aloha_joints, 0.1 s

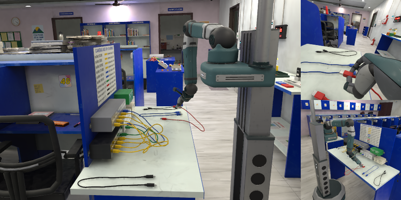R joints 69 73 112 -55 46, 273 -463 74, 52 -15 -84, -24 -97 3, 4, tips 18 33 107, 18 58 109, 6 45 63. Torso joints 849. Base. Camera 267 1183 546, 11 -96 -24, -99 -10 -3
[1.208, 1.279, 1.956, -0.951, 0.799, 0.04, 0.018, 0.033, 0.107, 0.018, 0.058, 0.109, 0.006, 0.045, 0.063, 0.849, 0.000, 0.000, 0.000]

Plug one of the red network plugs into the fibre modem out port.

[1.209, 1.279, 1.956, -0.951, 0.798, 0.00, 0.019, 0.050, 0.097, 0.022, 0.040, 0.097, 0.006, 0.045, 0.063, 0.849, 0.057, 0.000, 0.004]
